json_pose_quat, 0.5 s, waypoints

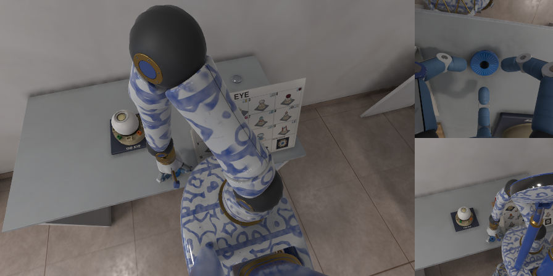R 246 205 25, 0 0 -100, 40 91 0, 52, tips 0 -34 135, 30 17 135, -30 17 135. Base. Head -15 64. Camera 0 135 762, 42 -11 -90, -26 -97 0
{"arm": {"position": [0.246, 0.205, 0.025], "rotation": [0.001, 0.207, 0.978, -0.002], "gripper": 0.052, "thumb": [0.000, -0.034, 0.135], "index": [0.030, 0.017, 0.135], "middle": [-0.030, 0.017, 0.135]}, "base": [0.000, 0.000, 0.000], "head": [-0.262, 1.116]}

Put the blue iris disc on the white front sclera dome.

{"arm": {"position": [0.243, 0.206, 0.002], "rotation": [0.001, 0.206, 0.979, -0.001], "gripper": 0.053, "thumb": [0.000, -0.035, 0.136]}, "head": [-0.261, 1.115]}
